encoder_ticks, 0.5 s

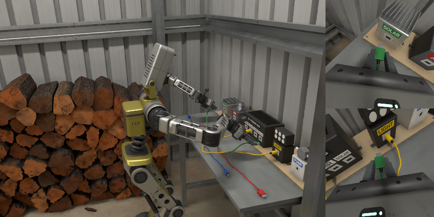R joints 84 53 -92 110 -148 81 89, 563 -285 97, 71 -33 -62, -42 -91 0, 27. L joints 111 51 -127 106 -139 62 97, 579 319 94, 72 30 -63, 39 -92 0, 27. Torso joints 370. Base. Camera -246 -1633 882, 20 91 -35, 97 -23 -5
3007,2651,1001,3302,369,2967,3060,27,3308,2634,608,3256,463,2759,3157,27,370,0,0,2048

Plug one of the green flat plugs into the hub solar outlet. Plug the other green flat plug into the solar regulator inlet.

2999,2601,990,3270,374,2799,2938,17,3240,2725,667,3183,478,2503,2881,0,371,0,0,2048
